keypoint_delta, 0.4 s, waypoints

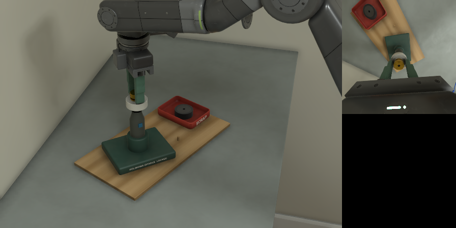R -78 644 1044, 0 100 0, 40 0 -92, 35. Camera 828, 0 56 83, 100 0 0

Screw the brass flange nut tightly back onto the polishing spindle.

R500500500509500465490500534
